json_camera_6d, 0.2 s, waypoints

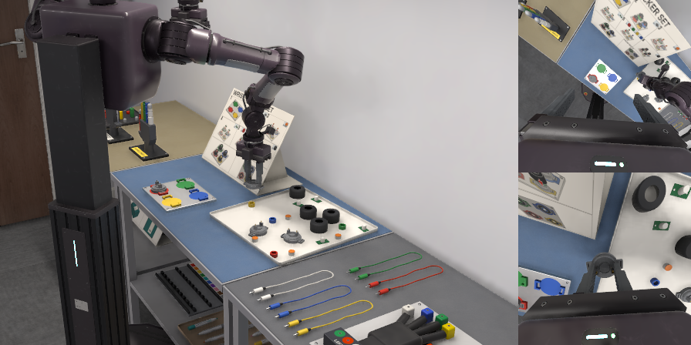R -18 18 2254, 0 92 38, 81 22 -54, 33. L -227 -419 2233, 0 92 38, 91 16 -38, 110. Base. Camera 971, 0 -92 -38
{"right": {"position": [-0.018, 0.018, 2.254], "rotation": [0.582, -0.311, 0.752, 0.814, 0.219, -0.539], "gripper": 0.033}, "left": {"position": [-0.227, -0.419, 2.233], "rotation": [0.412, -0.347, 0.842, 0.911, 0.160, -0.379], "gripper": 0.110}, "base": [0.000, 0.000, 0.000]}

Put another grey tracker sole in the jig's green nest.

{"right": {"position": [-0.065, 0.008, 2.276], "rotation": [0.645, -0.292, 0.707, 0.765, 0.245, -0.596], "gripper": 0.000}, "left": {"position": [-0.227, -0.419, 2.232], "rotation": [0.412, -0.348, 0.842, 0.911, 0.160, -0.380], "gripper": 0.110}, "base": [0.000, 0.000, 0.000]}
